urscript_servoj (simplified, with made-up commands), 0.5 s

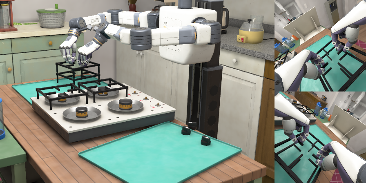R joints 81 79 -83 103 100 -49 -3, 533 -352 116, -3 17 -98, 90 43 4, 1, tips 17 39 124, 25 57 125, 6 52 124, -10 40 59, -21 40 53. L joints 87 -11 -91 82 47 -81 96, 512 -236 116, 3 -17 -98, -100 7 -4, 1, tips 18 -38 124, 28 -56 125, 8 -52 124, -10 -40 60, -21 -40 54. Torso joints 642. Base. Camera 1373 1685 628, -50 -81 -30, -85 52 1
right: servoj([1.4104, 1.3850, -1.4502, 1.8051, 1.7370, -0.8575, -0.0508])
right: rq_move(254)
right: set_thumb([0.017, 0.039, 0.124])
right: set_index([0.025, 0.057, 0.125])
right: set_middle([0.006, 0.052, 0.124])
right: set_ring([-0.010, 0.040, 0.059])
right: set_little([-0.021, 0.040, 0.053])
left: servoj([1.5224, -0.1931, -1.5863, 1.4296, 0.8284, -1.4168, 1.6712])
left: rq_move(253)
left: set_thumb([0.018, -0.038, 0.124])
left: set_index([0.028, -0.056, 0.125])
left: set_middle([0.008, -0.052, 0.124])
left: set_ring([-0.010, -0.040, 0.060])
left: set_little([-0.021, -0.040, 0.054])
set_torso([0.642])
set_base([0.000, 0.000, 0.0000])

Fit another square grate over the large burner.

right: servoj([1.5288, 1.3280, -1.3618, 1.8434, 1.7135, -1.0333, 0.1000])
right: rq_move(255)
right: set_thumb([0.019, 0.074, 0.104])
right: set_index([0.020, 0.038, 0.117])
right: set_middle([0.005, 0.037, 0.115])
right: set_ring([-0.010, 0.041, 0.057])
right: set_little([-0.022, 0.042, 0.051])
left: servoj([1.6504, -0.0996, -1.4943, 1.5255, 0.9553, -1.4848, 1.6234])
left: rq_move(255)
left: set_thumb([0.021, -0.075, 0.104])
left: set_index([0.020, -0.037, 0.116])
left: set_middle([0.005, -0.039, 0.116])
left: set_ring([-0.010, -0.041, 0.058])
left: set_little([-0.021, -0.041, 0.052])
set_torso([0.635])
set_base([0.000, 0.000, -0.0001])
